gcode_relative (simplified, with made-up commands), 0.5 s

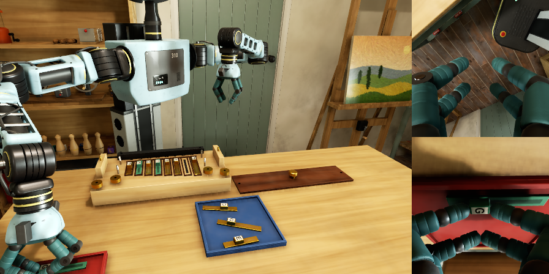R 435 -622 14, 29 -23 -93, 62 78 0, 19, tips 19 -18 108, 19 17 108, -19 8 108, -19 -7 108. L 331 110 191, 0 0 -100, -96 -27 0, 26, tips 19 21 131, 19 -21 131, -19 -21 131, -19 20 131. Base. Camera 863 -678 442, -58 71 -40, 78 63 1

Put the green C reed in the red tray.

T1 G91 G1 X-5.1 Y16.8 Z39.1 A0.1 B0.0 C-6.2 S28.2
T1 M100 (thumb) 0.0 -2.3 1.2
T1 M100 (index) 0.0 2.9 1.3
T1 M100 (middle) 0.0 11.7 1.3
T1 M100 (ring) 0.0 -12.7 1.3
